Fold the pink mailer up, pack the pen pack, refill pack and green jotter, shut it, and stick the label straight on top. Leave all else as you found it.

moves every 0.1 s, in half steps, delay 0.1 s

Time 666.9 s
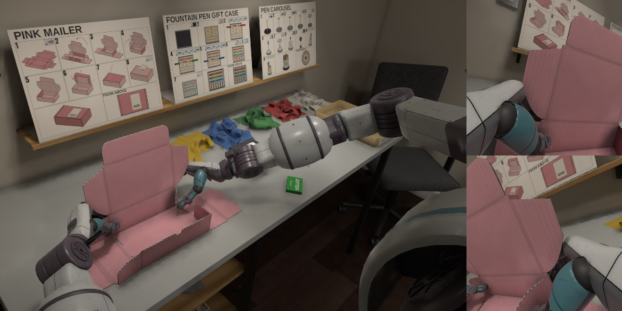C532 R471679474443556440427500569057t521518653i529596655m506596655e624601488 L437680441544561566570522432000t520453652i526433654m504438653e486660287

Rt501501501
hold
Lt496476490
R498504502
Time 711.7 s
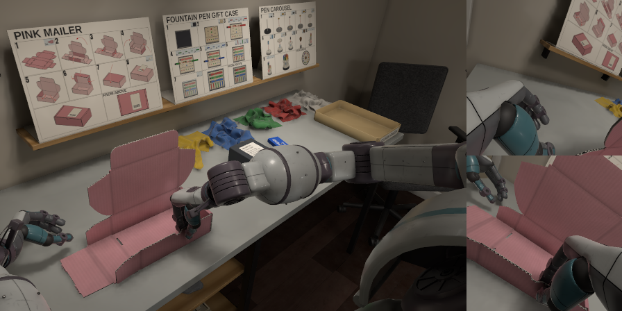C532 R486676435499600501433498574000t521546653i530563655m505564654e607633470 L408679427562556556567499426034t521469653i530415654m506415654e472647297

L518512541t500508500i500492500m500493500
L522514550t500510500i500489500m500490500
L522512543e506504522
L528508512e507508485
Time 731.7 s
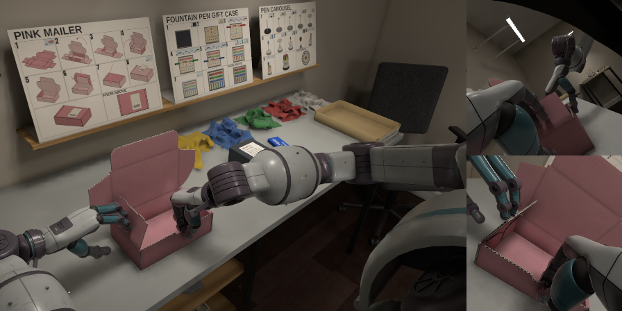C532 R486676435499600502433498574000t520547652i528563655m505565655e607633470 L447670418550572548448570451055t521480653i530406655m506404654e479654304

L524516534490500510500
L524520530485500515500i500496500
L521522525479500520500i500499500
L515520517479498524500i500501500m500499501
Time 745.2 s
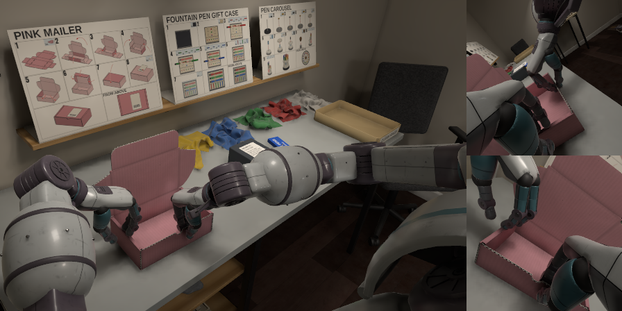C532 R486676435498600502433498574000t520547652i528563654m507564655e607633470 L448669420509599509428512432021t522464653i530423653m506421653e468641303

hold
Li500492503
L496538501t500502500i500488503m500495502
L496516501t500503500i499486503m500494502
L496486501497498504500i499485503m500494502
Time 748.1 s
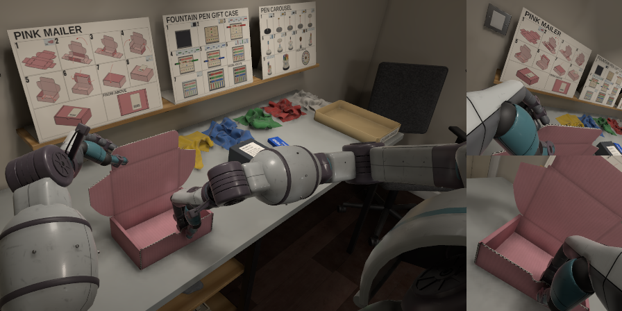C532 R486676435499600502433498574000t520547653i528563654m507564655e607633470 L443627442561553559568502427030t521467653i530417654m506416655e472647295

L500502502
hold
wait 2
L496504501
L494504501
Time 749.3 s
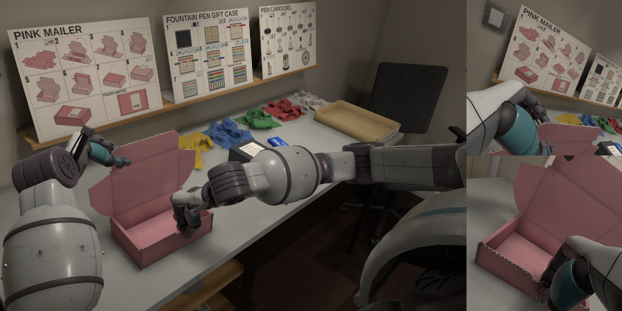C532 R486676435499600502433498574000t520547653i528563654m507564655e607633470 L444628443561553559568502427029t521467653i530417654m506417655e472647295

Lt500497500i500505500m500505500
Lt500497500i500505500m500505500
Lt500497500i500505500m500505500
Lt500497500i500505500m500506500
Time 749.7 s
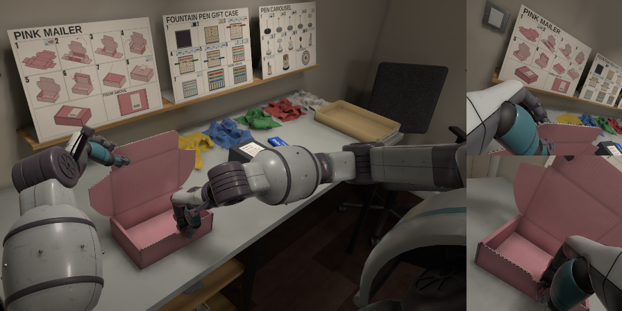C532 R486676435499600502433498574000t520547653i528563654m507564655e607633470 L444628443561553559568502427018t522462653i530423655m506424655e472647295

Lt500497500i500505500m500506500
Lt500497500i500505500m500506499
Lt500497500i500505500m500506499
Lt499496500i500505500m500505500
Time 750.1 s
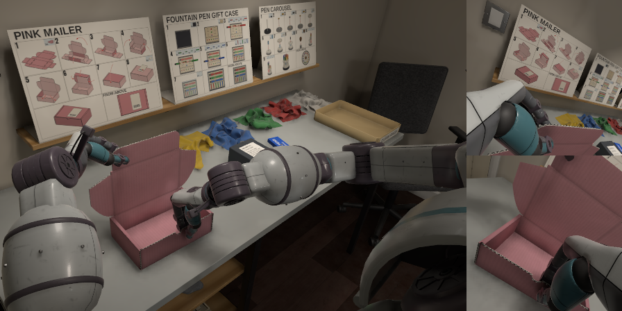C532 R486676435499600502433498574000t520547653i528563654m507564655e607633470 L444628443561553559568502427008t522459653i530429655m506431655e472647295

Lt499496500i500505500
Lt500496500m500499500
Lt500497499i500503499m500502499
Lt501488496i499508496m500505497
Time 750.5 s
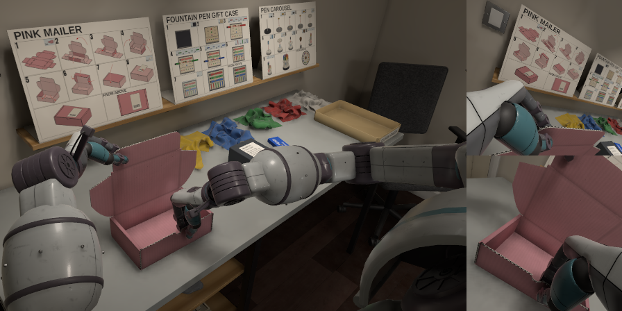C532 R486676435499600502433498574000t520547653i528563654m507564655e607633470 L444628443561553559568502427001t521456653i530435655m506434655e472647295

Lt502481493i499513494m501509496
Lt502479492i499513494
Lt503479492i499514494m501509496
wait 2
L496504501510500510500
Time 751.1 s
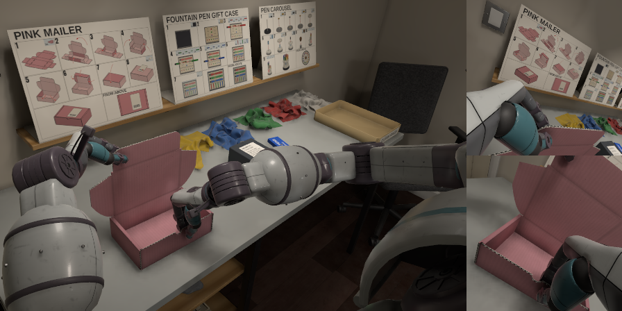C532 R486676435499600502433498574000t520547653i528563654m507564655e607633470 L444628443561553559568502427000t521454652i528436654m506435654e472647296

L493504503520500521500
L493506503526500524500
L493508505526500524500
L493510505526500524500
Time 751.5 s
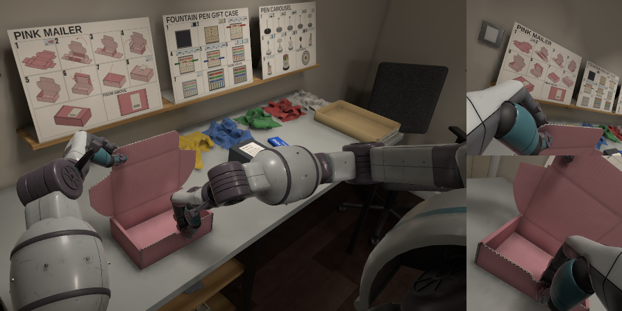C532 R486676435499600502433498574000t520547653i528563654m507564655e607633470 L443628444554552566566523429000t522453652i528435654m506438654e476651294

L492512507528500524500t501480492i501516493m500505497
L491516506528500524500
L491520506526500524500
L492522507526500524500t498481493i499519492m500503499
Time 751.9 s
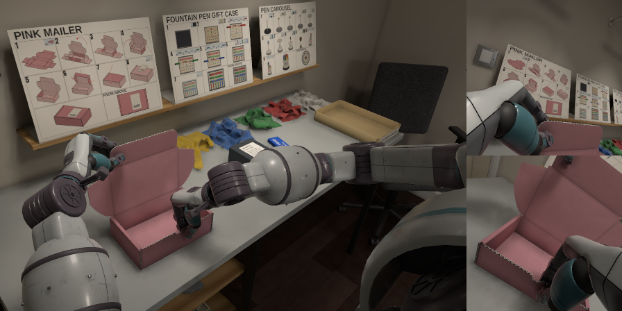C532 R486676435499600502433498574000t520547652i528563654m507564655e607633470 L442628445545547576559548436000t525452652i530432655m506439653e483658294

L492524507526500524500
L490526508525498526500
L490530508525498526500t494483494i499522491m500502499
L490534510526500524500
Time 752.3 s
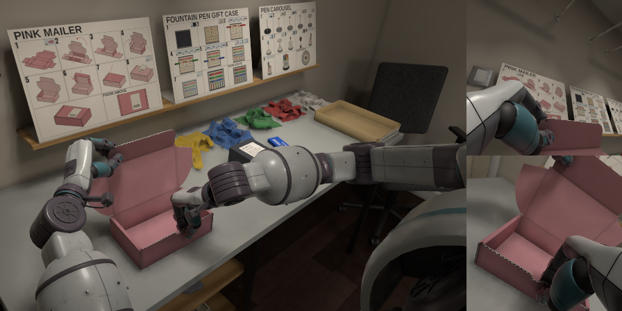C532 R486676435499600502433498574000t520547652i528563654m507564655e607633470 L440630446535537586547572449000t527449651i529430656m506439653e495668302

L490536510526500524500t492486494i500522491m500503498
L490536510525500526500
L490536510525500526500t491487494m501506497e543514560
L490534510526502524500e524504550
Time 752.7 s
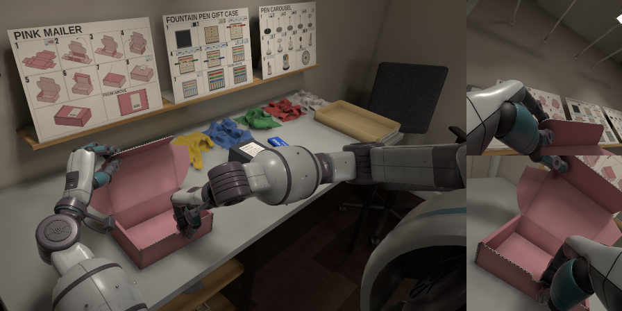C532 R486676435499600502433498574000t520547652i528563654m507564655e607633470 L439634448529525592532588465000t527450652i533432656m506436654e506673316

L490534510526502524500e509496543
L487534512524500523500e507492546
L490530510524500523500e504490550
L495524505515500515500e504494531
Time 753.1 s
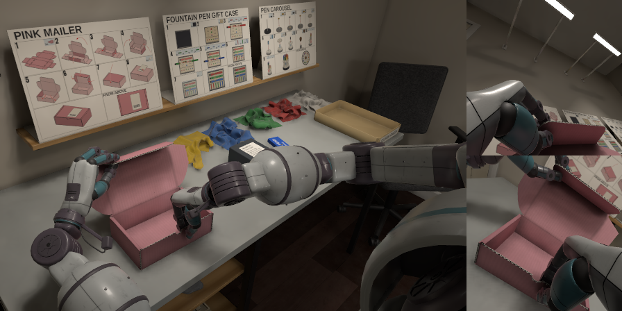C532 R486676435499600502433498574000t520547653i528563654m507564655e607633470 L437637450526513596517597482000t525451652i533433655m506435655e508673323

L503514496e500502498
L517492479482502486500i496518492m500510495e495514434
L530476465464502468500e482516378
L535470460459500461500e466502358
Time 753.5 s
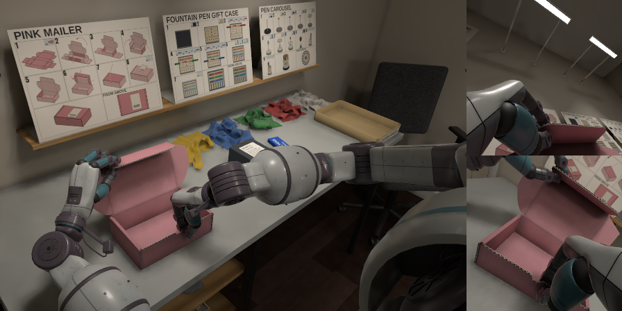C532 R486676435499600501433498574000t520547653i528563654m507564655e607633470 L441636446528519594523594474000t522452652i530434655m505434655e507674314

L532472462463500464500e446480358
L524482472473500472500
L511494486
L501502496497500495500
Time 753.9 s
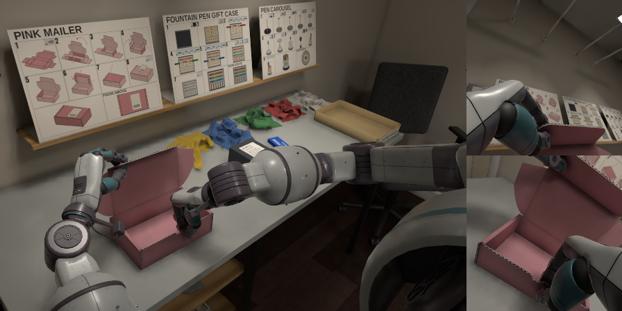C532 R486676435499600502433498574000t520547653i528563654m507564655e607633470 L446632440532532589540581457000t521452652i529435654m505435655e498670294

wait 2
Lt498491497i500509497m501505498
Lt501500500i500501500m500501500
Lt500501500i500499500m500499500
hold
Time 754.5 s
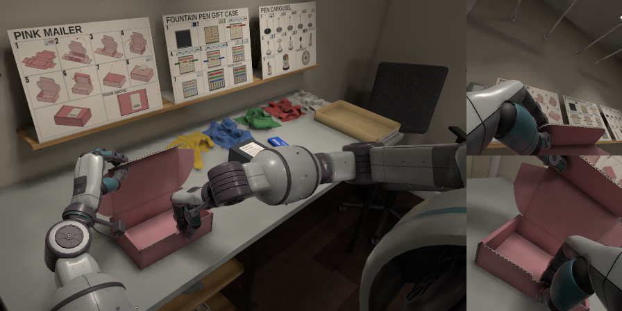C532 R486676435499600502433498574000t520547653i528563654m507564655e607633470 L446632440533532589541580456001t522454652i529433655m505434655e498670292

Lt499501499i500499499m500499499
Lt499501500
Lt499505500i500495499m500495499
Lt500509501i500488500m500488500
Lt500511501i501488500m501486500
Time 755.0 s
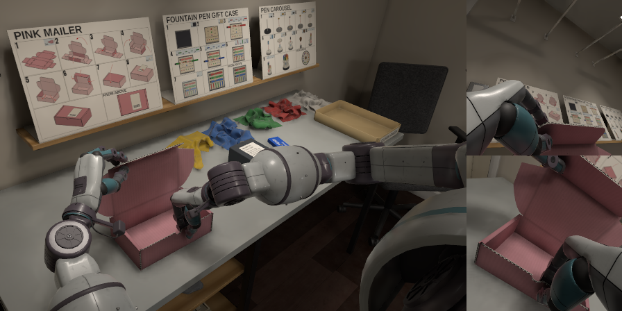C532 R486676435499600502433498574000t520547653i528563654m507564655e607633470 L446632440533532589541580456007t521457652i529430654m505430654e498670292

Lt500507501m501491501
Li501498500m501497500
Lt500499500
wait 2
R500508500t502515495i501489496m500495497 L486490469
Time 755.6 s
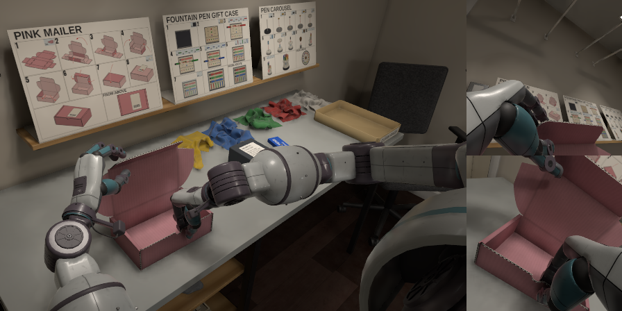C532 R486676435499600502433498574000t520547653i528563654m507564655e607633470 L446632440533532589541580456025t521465653i530420654m506419654e498670292

R500504500t499500500i500499500m500499500 L474478437
R500502498t500499500i500501500m500501500 L471472423
L474476427
Rt500500499i500501499m500501499 L485486456e492490468
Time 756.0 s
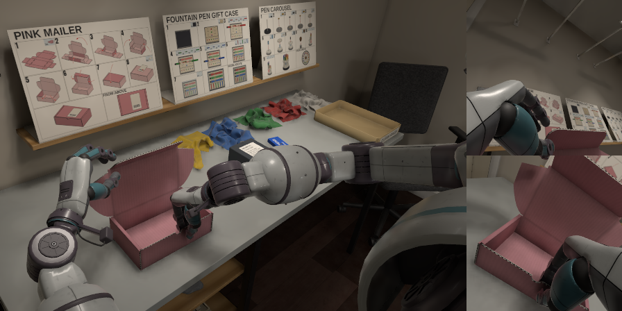C532 R486676435499600501433498574000t520544653i528564655m507565655e607633470 L442628429532532589541580456024t521464653i530420654m506419654e496668284

Rm500501500
Rt500496500i499505500m500505500 L500502502
Rt501491501i500513500m500511500
Rt501490501i501513500m499511500
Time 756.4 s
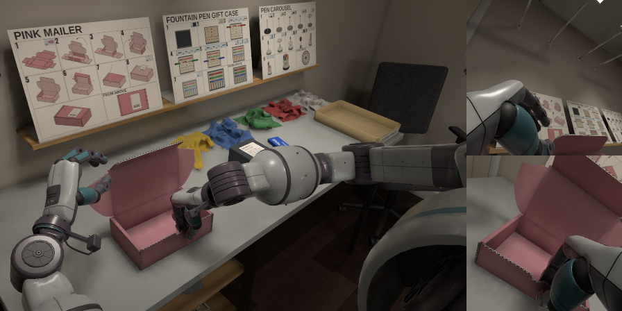C532 R486676435499600501433499574004t520543652i528567654m507567655e607634470 L440626424533532589541580456024t521464653i530420654m506419654e496667280

Rt501495500i502508500
Rt501500500 L500500498
R500500498t500503500 L502500498
hold
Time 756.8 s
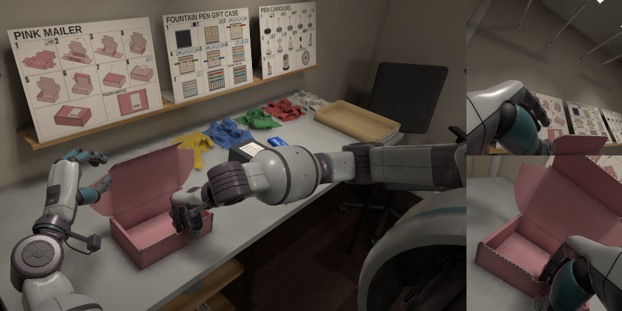C532 R486676435499600501433498574022t521536653i529578654m506578655e607634470 L440626423533532589541580456024t521464653i530420654m506419654e496667280

L500502498
Rt500501500
hold
R500482500t500496500i501503500m500504500e496486507 L499506487490508510500
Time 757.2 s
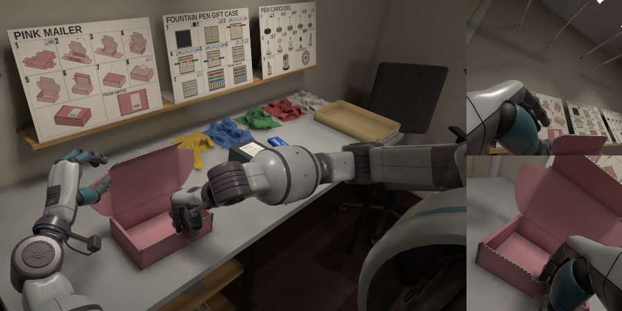C532 R486676435499600501433498574020t521538653i529578654m506578655e607634470 L440626423533532589541580456024t521464653i530420654m506419654e496667279

R500446500t500493500i501507500m500507500e489474512 L495518466474518527500
R504422509500496500500t500490500i500510500m500510500e496464520 L491524447462526537500
R516424522502490498500t500489500i500511500m500511500e515460528 L490530439457530540500
R532440543504480499500t500489500i500511500m500511500e548456536 L490530441455530542500
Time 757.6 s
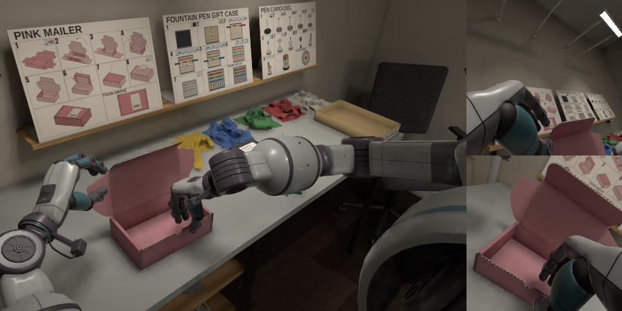C532 R487666435499600501432498573033t521531653i530585654m506585655e606629473 L439630416535551578522577440024t521464653i530420654m506419654e486658272

R549468567504472499500t500489500i500511500m500511500e585456542 L493530443455530542500
R563490582505466497500t500489500i500511500m500511500e610458541 L495532444453530541500
R564496585505464497500t500489500i500511500m500511500e617458537 L495532444453530541500
R563496582504464499500i500507500e619454529 L493532443455530540500
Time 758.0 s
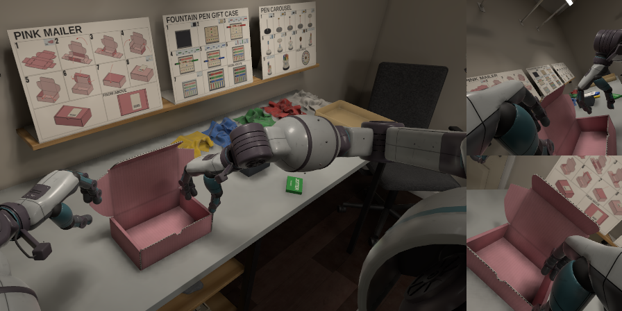C532 R498658451500600507417496556065t521516653i530601654m506601655e628617483 L437639401526585545481550416024t521464653i530420654m506419654e469635263

R563496582506464499500e616454522 L494536442455530540500
R564496585506464499500e611452515 L495526454465524532500
R565498589504466499500e607450508 L497512477480512516500
R564496593504468499500e602448503
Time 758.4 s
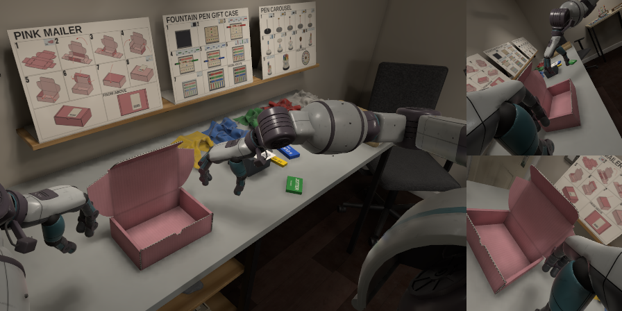C532 R509657466499599511406495534075t521511653i530606654m506606655e646609486 L435646389509598518457521412024t521464653i530420654m506419654e464626262

R566498595504468499500
R567502600504470499500
R568500606504472499500
R567500608502474498500
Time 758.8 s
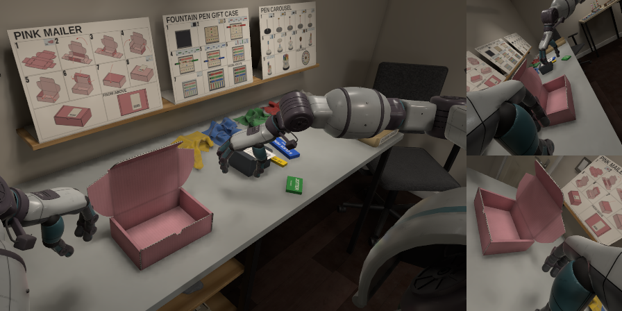C532 R524656487497599515401495510076t521510653i530606654m506607655e666599486 L435646388507599515455517412024t521464653i530420654m506419654e463625262

R567500608502476500500
R567502608504478499500e545472491
R565504610504478499500e530478494
R565502610504476499500
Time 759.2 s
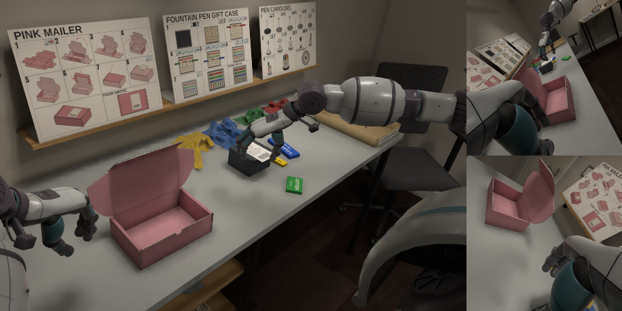C532 R540656513494598518401496489076t521510653i530606654m506607655e679591483 L435646388507599515455517412024t521464653i530420654m506419654e463625262

R566500608504476499500
R567502608505476497500
R566502608505476497500
R564500607507478497500e482504507
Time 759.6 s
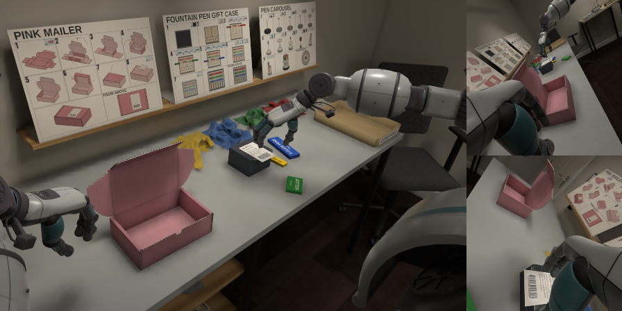C532 R554656537491598519405497470076t521510653i530606654m506607655e680592483 L435646388507599515455517412024t521464653i530420654m506419654e463625262

R566500608507478497500e474502509
R564504605507478497500e461508512 L500500500
R560510602505478497500e446512515
R543530587505482497500e439516516
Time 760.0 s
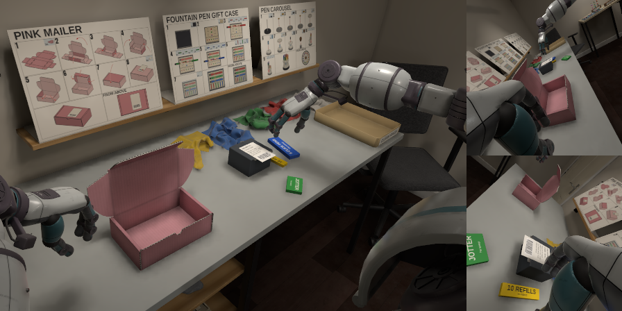C532 R568656560487597521411498454076t521510653i530606654m506607655e672594485 L435646388507599515455517412024t521464653i530420654m506419654e463625262

R518556559503490496500
R502558531503496496500
R498530512
hold
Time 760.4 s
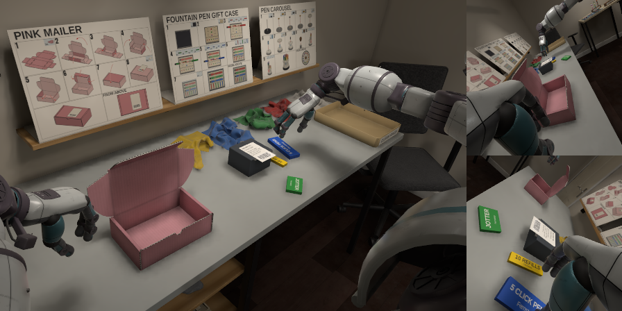C532 R572666571486597521415499448076t521510653i530606654m506607655e664598487 L435646389507599515455517412024t521464653i530420654m506419654e463625262

hold
hold
R500502500
hold
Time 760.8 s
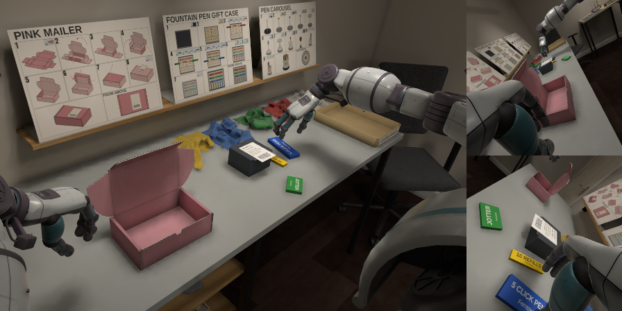C532 R573666571487597522415500448076t521510653i530606654m506607655e663598487 L435646388507599515455517412024t521464653i530420654m506419654e463625262

R500502502 L501500504
R500502502
hold
hold
